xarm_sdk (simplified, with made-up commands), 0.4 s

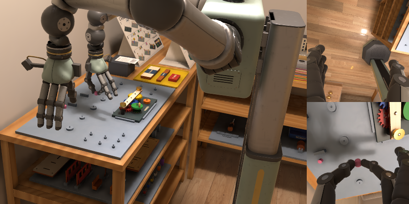R 553 -180 121, -3 1 -100, -95 32 3, 10, tips 0 -14 145, 23 80 144, 0 13 147, -23 87 142. L 447 393 325, 0 0 -100, 0 -100 0, 126, tips 0 76 145, 23 -74 147, 0 -74 147, -23 -74 147. Base. Camera 48 1258 806, 16 -89 -43, -98 -21 6
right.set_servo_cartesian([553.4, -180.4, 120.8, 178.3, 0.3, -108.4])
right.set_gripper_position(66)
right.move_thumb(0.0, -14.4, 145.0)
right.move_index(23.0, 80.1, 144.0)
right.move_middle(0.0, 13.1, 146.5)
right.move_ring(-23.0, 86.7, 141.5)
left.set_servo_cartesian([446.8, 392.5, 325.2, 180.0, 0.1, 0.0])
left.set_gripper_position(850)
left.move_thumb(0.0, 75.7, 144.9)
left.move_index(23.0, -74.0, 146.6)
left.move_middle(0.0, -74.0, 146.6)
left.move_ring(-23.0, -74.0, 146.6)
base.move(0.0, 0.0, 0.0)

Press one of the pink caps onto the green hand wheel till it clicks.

right.set_servo_cartesian([456.3, -208.1, 118.2, 177.7, 0.3, -110.7])
right.set_gripper_position(0)
right.move_thumb(0.0, -7.8, 142.9)
right.move_index(23.0, 78.1, 144.7)
right.move_middle(0.0, 3.2, 142.5)
right.move_ring(-23.0, 89.1, 139.9)
left.set_servo_cartesian([447.0, 392.1, 325.9, 180.0, 0.2, 0.0])
base.move(0.0, -0.1, 0.0)
